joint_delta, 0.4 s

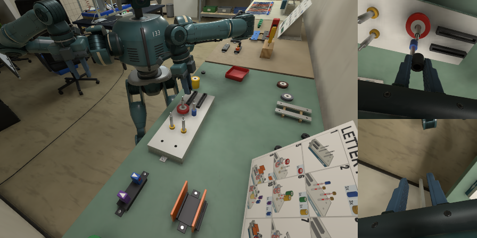R joints 131 69 -93 127 -55 108 -116, 288 -265 242, 0 1 -100, 1 100 1, 33. L joints 108 35 -90 113 -81 102 -51, 405 135 165, 13 17 -98, -78 63 0, 21. Torso joints 285. Base. Camera 942 -17 542, -70 14 -70, 23 97 -5

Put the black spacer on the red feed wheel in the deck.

R500500500499501500500500 L510476496490511489509480 B500500500
